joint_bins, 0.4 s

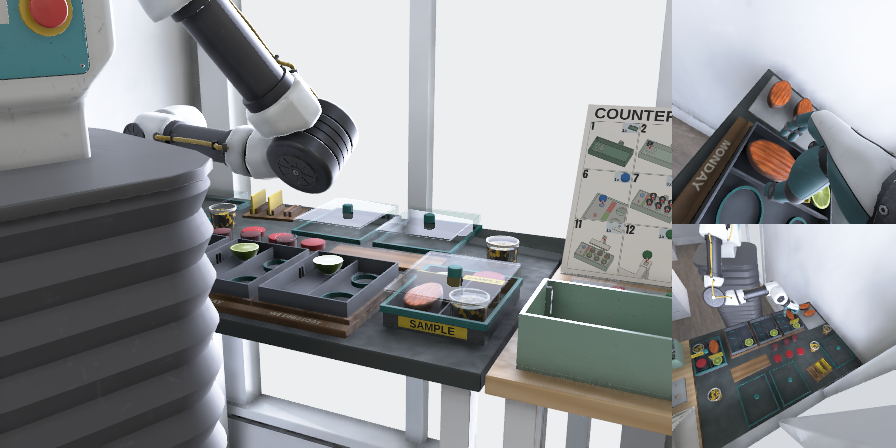R joints -20 37 119 36 -56 -3, 355 -321 59, 0 0 -100, 94 33 0, 71, tips 14 6 125, 24 91 125, 6 92 125, -10 40 66, -21 39 59. Torso joints 391. Base. Camera -776 232 439, 71 -64 -28, -67 -74 -2

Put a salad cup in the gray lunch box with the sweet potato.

149 132 124 119 112 159 181 128 128 128 128 123 128 128 124 128 128 128 128 128 128 128 128 128 128 128
